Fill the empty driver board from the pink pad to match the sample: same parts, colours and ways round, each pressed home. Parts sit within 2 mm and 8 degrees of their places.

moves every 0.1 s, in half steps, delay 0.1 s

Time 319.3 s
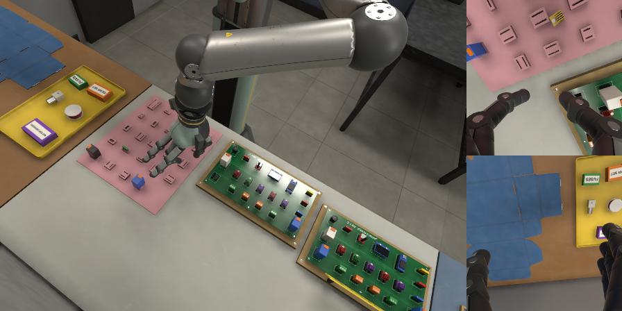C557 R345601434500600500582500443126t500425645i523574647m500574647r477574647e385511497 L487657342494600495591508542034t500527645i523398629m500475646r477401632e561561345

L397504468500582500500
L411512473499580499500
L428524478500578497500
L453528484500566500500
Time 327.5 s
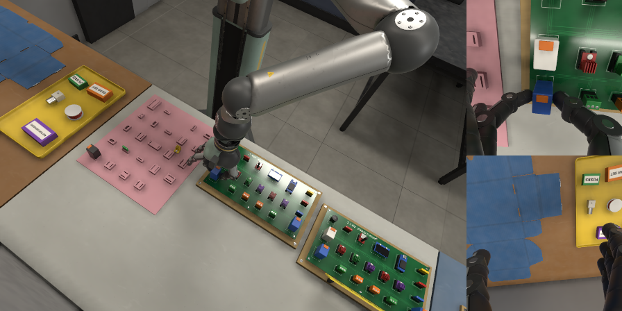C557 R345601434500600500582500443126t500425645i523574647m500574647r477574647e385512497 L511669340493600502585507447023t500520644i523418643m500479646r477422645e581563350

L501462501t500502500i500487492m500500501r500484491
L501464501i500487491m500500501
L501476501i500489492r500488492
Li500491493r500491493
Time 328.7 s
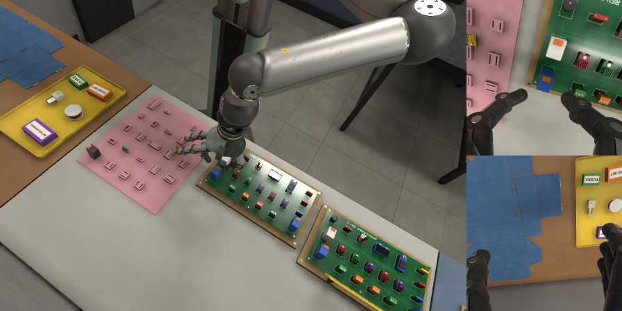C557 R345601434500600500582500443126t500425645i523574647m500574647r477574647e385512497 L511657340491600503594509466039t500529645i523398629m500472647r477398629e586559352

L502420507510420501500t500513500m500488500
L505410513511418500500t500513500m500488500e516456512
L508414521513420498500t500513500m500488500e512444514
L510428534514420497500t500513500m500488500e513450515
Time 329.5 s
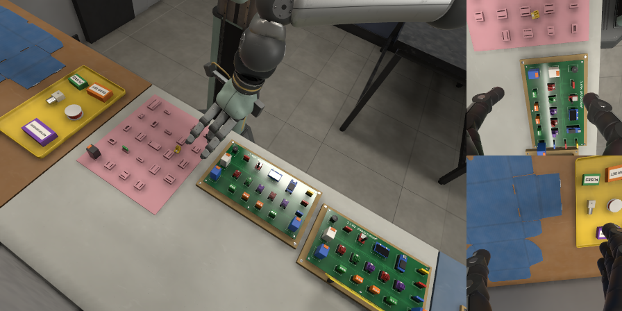C557 R345601434500600500582500443126t500425645i523574647m500574647r477574647e385512497 L514628350487599506562503578098t500558645i523398629m500443647r477398629e595546358

L507500520503492500500
Lt500501500
hold
hold
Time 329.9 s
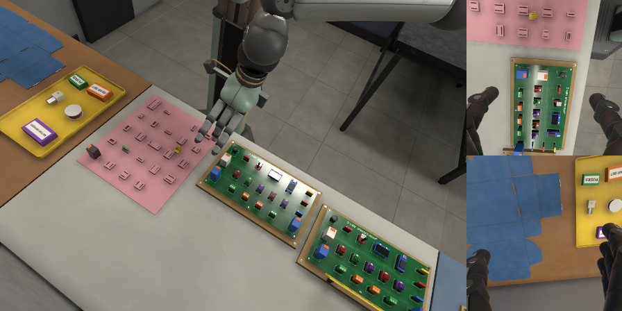C557 R345601434500600500582500443126t500425645i523574647m500574647r477574647e385512497 L515628354487599507552501585109t500564645i523398629m500438647r477398629e597547359

hold
hold
hold
hold
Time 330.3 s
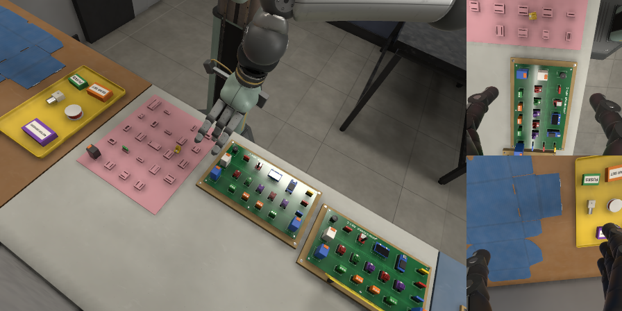C557 R345601434500600500582500443126t500425645i523574647m500574647r477574647e385512497 L515628354487599507552501585109t500565645i523398629m500438647r477398629e597547359

hold
hold
hold
hold
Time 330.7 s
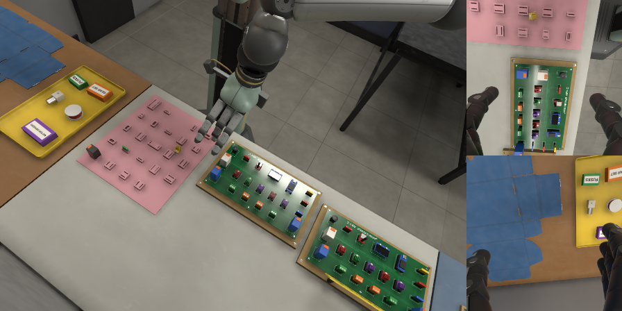C557 R345601434500600500582500443126t500425645i523574647m500574647r477574647e385512497 L515628354487599507552501585109t500565645i523398629m500438647r477398629e597547359

done
